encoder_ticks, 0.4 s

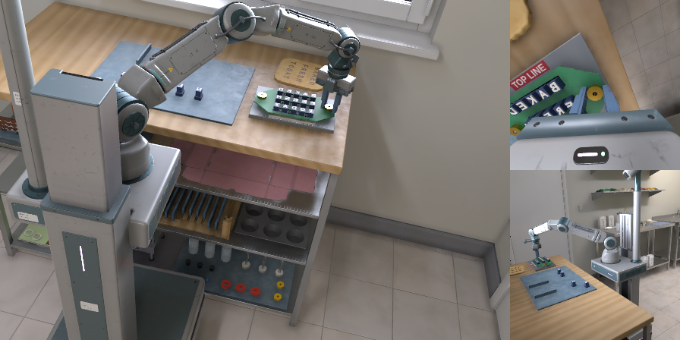R joints 33 63 -40 54 37 73 138, 500 -518 48, 0 0 -100, -41 -91 0, 29. Torso joints 499. Base. Camera -948 -418 971, 76 5 -65, 17 -98 11
2427,2765,1597,2668,2464,2878,3619,29,499,0,0,2048

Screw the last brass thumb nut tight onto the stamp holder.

2427,2766,1593,2668,2468,2879,3650,0,499,0,0,2048
